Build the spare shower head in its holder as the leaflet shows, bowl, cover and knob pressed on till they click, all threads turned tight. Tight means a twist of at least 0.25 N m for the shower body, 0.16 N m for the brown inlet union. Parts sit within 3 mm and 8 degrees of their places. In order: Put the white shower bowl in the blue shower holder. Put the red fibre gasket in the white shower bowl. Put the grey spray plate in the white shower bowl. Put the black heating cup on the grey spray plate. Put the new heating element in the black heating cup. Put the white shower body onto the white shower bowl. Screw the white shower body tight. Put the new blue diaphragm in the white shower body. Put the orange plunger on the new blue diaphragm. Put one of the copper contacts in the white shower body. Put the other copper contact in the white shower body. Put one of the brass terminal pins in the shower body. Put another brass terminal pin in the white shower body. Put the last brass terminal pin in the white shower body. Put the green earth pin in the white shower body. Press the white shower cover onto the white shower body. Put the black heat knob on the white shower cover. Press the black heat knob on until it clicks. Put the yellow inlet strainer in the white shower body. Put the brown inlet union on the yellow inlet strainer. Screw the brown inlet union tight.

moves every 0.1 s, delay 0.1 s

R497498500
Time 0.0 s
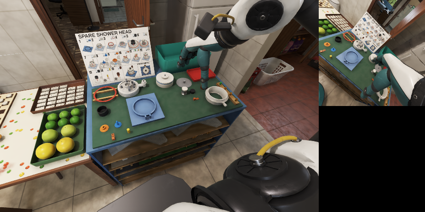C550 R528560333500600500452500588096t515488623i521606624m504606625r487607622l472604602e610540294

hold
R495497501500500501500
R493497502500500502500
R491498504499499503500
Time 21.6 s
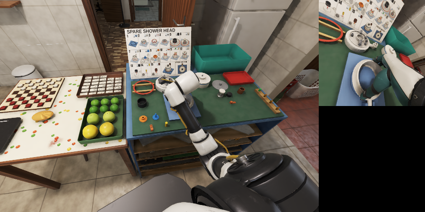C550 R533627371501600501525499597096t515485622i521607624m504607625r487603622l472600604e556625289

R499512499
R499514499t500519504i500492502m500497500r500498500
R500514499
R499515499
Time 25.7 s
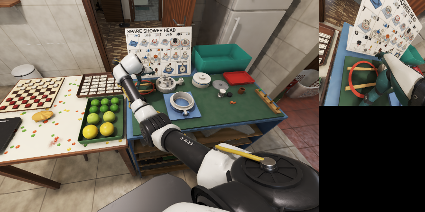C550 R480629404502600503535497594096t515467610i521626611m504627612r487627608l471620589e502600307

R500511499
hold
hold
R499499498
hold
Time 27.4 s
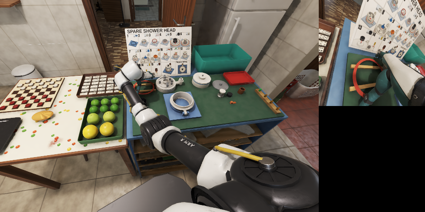C550 R480637404501600504536496593096t515467610i521626611m504627612r487627608l471620589e502602306

R500504499
hold
hold
hold
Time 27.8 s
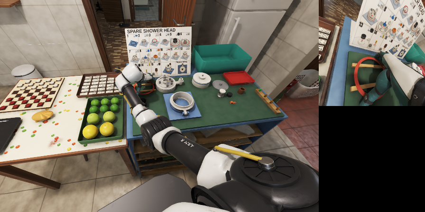C550 R480639404501600504536496593096t515467610i521626611m504627612r487627608l471620589e502603306

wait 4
Rt500507506i500487509m500487509r500487509l501489510
Rt500513509
Ri500487509m500487509r500487509l501495505
Rt500506504i500499500m500499500l500498502
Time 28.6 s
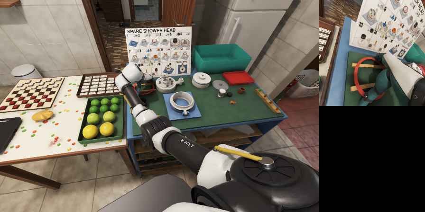C550 R480639405501600504536496593096t515472615i521617618m504618619r487616616l472611598e502603306

Rt501499499i500498500
Rt500501499i500497500m500499498
Rt500501499m500498500
Rt499504502i500496503m500497502l500498501
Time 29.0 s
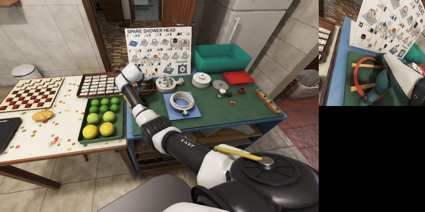C550 R480639404501600504536496593096t515473614i521616617m504617618r487613618l472610599e502603306

Rt499503502m500496502
Ri500495503
R501492498
R504482497500499500500r501498501
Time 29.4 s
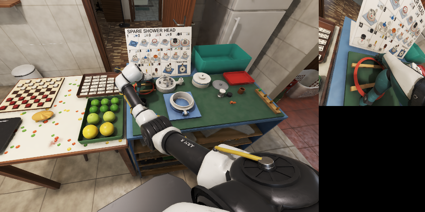C550 R480639404501600504536496593096t516475616i521617618m504617619r487613618l472608600e502603306

R514473493500496500500
R527471486500493500500
R538474481500490500500
R544476479500488500500t498501500r500497501
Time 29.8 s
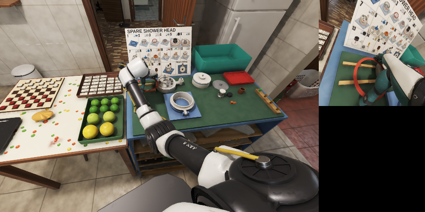C550 R488629401501600504529496596096t516475616i521616618m504617619r487613619l472608600e506607304

R546477478499488499500
R545478477499490499500
R544479476500494500500
R543481474500499500500
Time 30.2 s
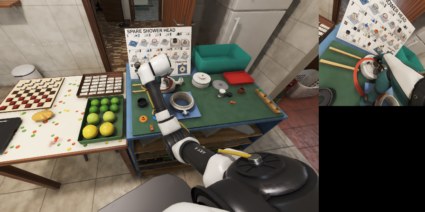C550 R507620391500600505514495599096t515475616i521616619m504617619r487613619l472608600e522616302

R541487472499506500500
R536495472499513500500
R530502474499517500500
R524505477499518500500
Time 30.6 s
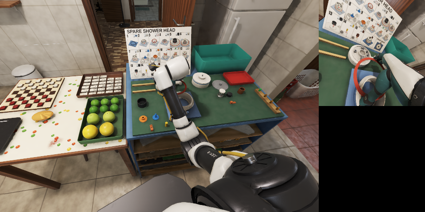C550 R524616380501600504525496597096t515475616i521616619m504617619r487613619l472608600e538621299

R520507480499518499500
R518510481500517499500
R514514485500513500500t497501500r501497501
R506518492
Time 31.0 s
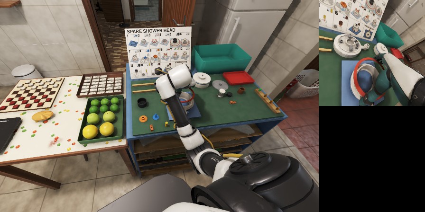C550 R533621372502600504549496587096t515475616i521616619m504617619r487613619l472608600e544624293

R501515498
R499508499
R499500499
hold
